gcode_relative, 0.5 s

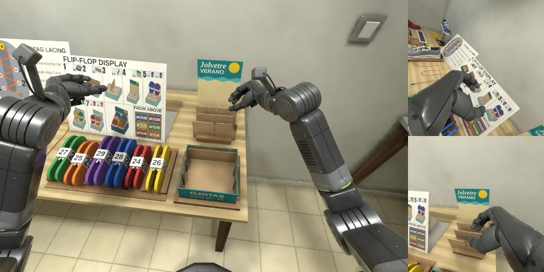R 555 -91 1077, 23 63 -74, 97 -22 12, 19, tips 15 28 124, 23 61 125, 6 64 125, -10 40 66, -21 39 60. L 507 289 1175, 79 -45 -41, -49 -87 1, 45, tips 15 -17 124, 24 -77 125, 6 -77 125, -10 -40 66, -22 -39 60. Base. Head 0 48. Camera 71 1 1463, 67 0 -75, 0 -100 0

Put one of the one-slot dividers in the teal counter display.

T1 G91 G1 X25.3 Y27.4 Z-79.0 A-9.1 B5.2 C3.9 S16.4
T1 M100 (thumb) -0.5 4.8 -0.7
T1 M100 (index) -0.2 0.2 -0.2
T1 M100 (middle) 0.0 -1.4 -0.2
T1 M100 (ring) 0.3 0.1 0.3
T1 M100 (little) -0.3 0.6 0.0
T2 G91 G1 X7.7 Y5.7 Z-92.7 A4.9 B7.2 C-2.2 S47.3
